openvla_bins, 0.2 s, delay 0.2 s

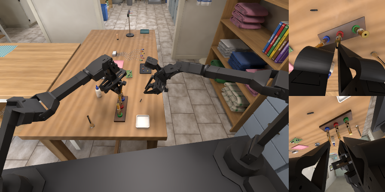R 8 -31 695, -68 42 60, -22 66 -72, 30. L -137 -17 749, 8 63 77, -58 66 -48, 4. Camera 649, 0 -71 -71

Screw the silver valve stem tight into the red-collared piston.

128 128 128 128 128 128 116 129 128 128 135 178 189 0
